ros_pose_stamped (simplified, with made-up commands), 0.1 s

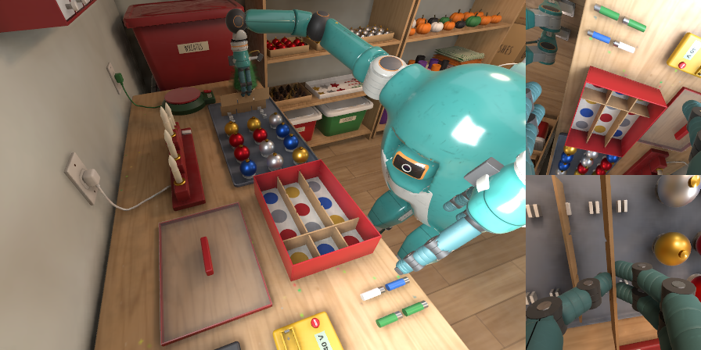R 457 -534 116, 0 17 -99, 0 99 17, 0, tips 0 -8 145, 12 7 147, -12 7 147. L 370 251 221, 9 -24 -97, 95 33 1, 126, tips 0 75 145, 12 -74 147, -12 -74 147. Base. Camera 655 364 534, -20 -70 -69, -95 30 -4
right_pose: {position: {x: 0.4569, y: -0.5343, z: 0.1159}, orientation: {x: 0.003, y: -0.997, z: -0.083, w: 0.000}}
right_gripper: {position: 0.0000}
right_thumb: {thumb_x: 0.0000, thumb_y: -0.0083, thumb_z: 0.1448}
right_index: {index_x: 0.0115, index_y: 0.0067, index_z: 0.1465}
right_middle: {middle_x: -0.0115, middle_y: 0.0068, middle_z: 0.1465}
left_pose: {position: {x: 0.3699, y: 0.2513, z: 0.2209}, orientation: {x: 0.576, y: 0.807, z: -0.074, w: 0.109}}
left_gripper: {position: 0.1261}
left_thumb: {thumb_x: 0.0000, thumb_y: 0.0751, thumb_z: 0.1454}
left_index: {index_x: 0.0115, index_y: -0.0741, index_z: 0.1465}
left_middle: {middle_x: -0.0115, middle_y: -0.0741, middle_z: 0.1465}
base: {forward: 0.0000, left: 0.0000, turn_left: 0.000}

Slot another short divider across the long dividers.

right_pose: {position: {x: 0.4567, y: -0.4973, z: 0.1404}, orientation: {x: 0.003, y: -0.997, z: -0.083, w: 0.002}}
right_thumb: {thumb_x: 0.0000, thumb_y: 0.0028, thumb_z: 0.1392}
right_index: {index_x: 0.0115, index_y: -0.0030, index_z: 0.1425}
right_middle: {middle_x: -0.0115, middle_y: -0.0030, middle_z: 0.1425}
left_pose: {position: {x: 0.3698, y: 0.2513, z: 0.2209}, orientation: {x: 0.576, y: 0.807, z: -0.074, w: 0.109}}
base: {forward: 0.0000, left: 0.0001, turn_left: 0.000}
